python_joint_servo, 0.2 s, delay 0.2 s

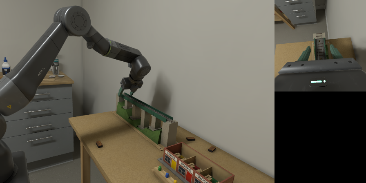R joints -13 50 53 40 72 -87, 687 228 127, 0 62 -78, 100 -2 -1, 68. Torso joints 440. Base. Camera 158 -662 419, 55 80 -26, 83 -55 6
arm.servo_j([-0.219, 0.875, 0.923, 0.695, 1.252, -1.524])
arm.gripper.move(0.068)
torso.move(0.440)
base.move(0.000, 0.000, 0.000)

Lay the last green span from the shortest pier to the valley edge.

arm.servo_j([-0.214, 0.763, 0.984, 0.683, 1.295, -1.493])
